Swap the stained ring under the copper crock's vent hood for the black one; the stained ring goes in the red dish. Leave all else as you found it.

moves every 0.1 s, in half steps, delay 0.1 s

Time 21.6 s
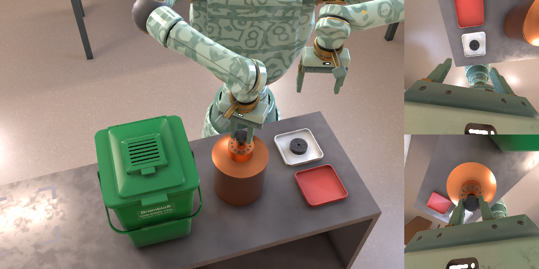C550 R515726438499600500408499539032e462664486 L569719472500600500400500506088e638660496

hold
R500500500500500500500
hold
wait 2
R499504502500506500515
R499506502501514498500
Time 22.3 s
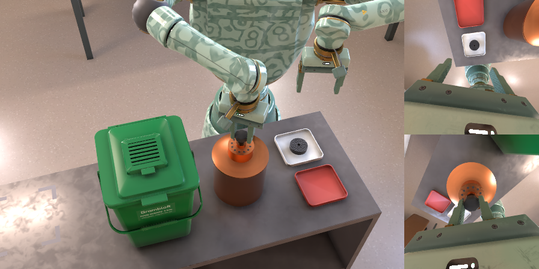C550 R516726438499600500407499537034e463664486 L569719472500600500400500506088e638660496

R499504502501532498500
R499500502500550500500
R500498500500574500500
R500498500500594500500
R500498500501600502500
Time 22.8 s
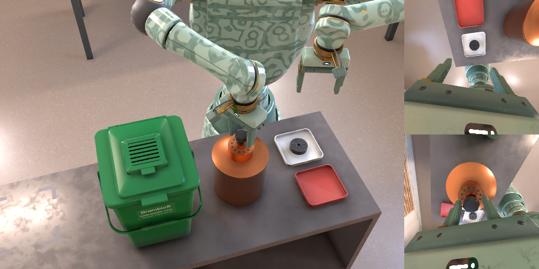C550 R515727438500600500435500576047e462665486 L569719472500600500400500506088e638660496

R499498502501602502500
R499498502502602501500
R499498502502604501500
R500500500502604501500
R500500500499602502500
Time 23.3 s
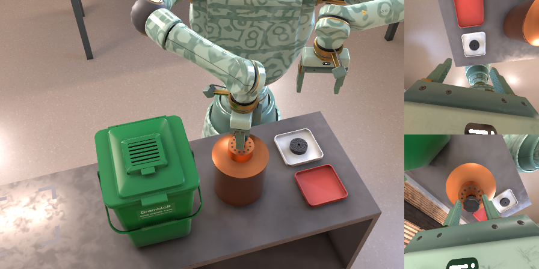C550 R515727438500600501526499596047e462665486 L569719472500600500400500506088e638660496

R500498500499604502500
R499498502502602501500
R499498502502604501500
R500498500501604502500
R500498500501602502500
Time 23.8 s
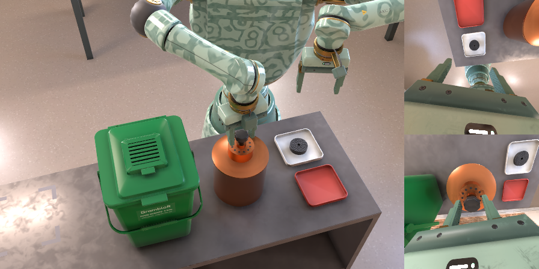C550 R515727438500600500595500532047e461666485 L569719472500600500400500506088e638660496

R500498500500602500500
R500498500500604500500
R499498502502602501500
R499498502501602502500
R500500500501602502500
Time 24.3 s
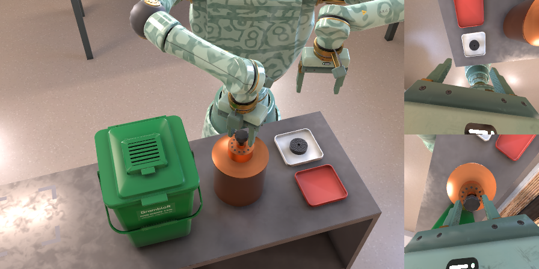C550 R515726438500600500580500439047e461667485 L569719472500600500400500506088e638660496

R499500502502602501500
R499498502502604501500
R500498500502602501500
R500498500502602501500e497514497
R499498502501602502500
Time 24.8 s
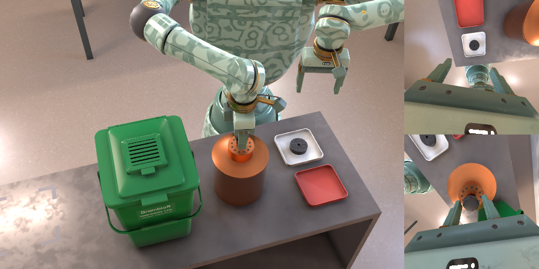C550 R515726438500600500495500400047e461669485 L569719472500600500400500506088e638660496

R499498502501598502500
R500498500500560500500
R500498500500520500500
hold
R499500502
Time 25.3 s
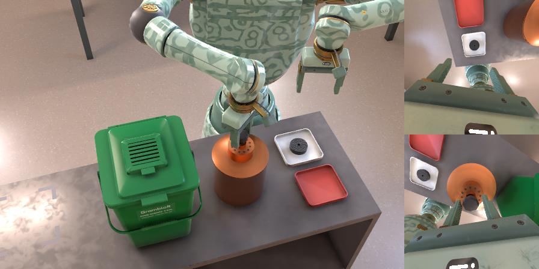C550 R515726438500600500442500419047e460671484 L569719472500600500400500506088e638660496

R499500502500498500475
R499500502500496500500
R499500502500490500500
R500500500500474500500
R500504500498456499500
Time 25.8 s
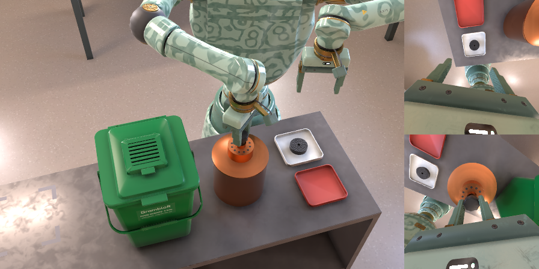C550 R515726438500600500447500415032e460671484 L569719472500600500400500506088e638660496

R500506500499432498500
R500508500499408498500
R500508500498398499500
R500506500498394499500
R499506502498394499500
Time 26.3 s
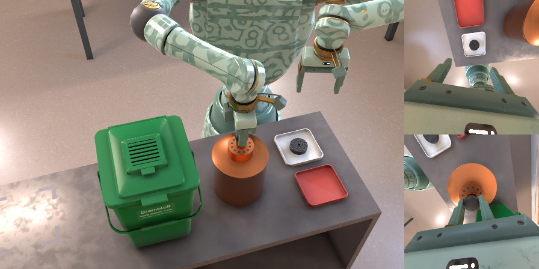C550 R515726438500600501520501402032e461669485 L569719472500600500400500506088e638660496

R499508502496394499500
R499508502497396497500
R499506502497394497500
R499506502497394497500
R499506502499394498500
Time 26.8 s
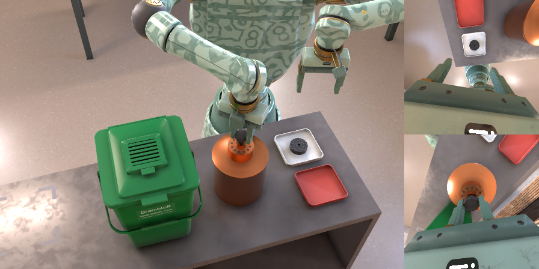C550 R515726438499600500593501463032e462667485 L569719472500600500400500506088e638660496

R499508502499394496500
R499508502499396496500
R499508502499396496500
R499506502501394496500
R499508502501394498500
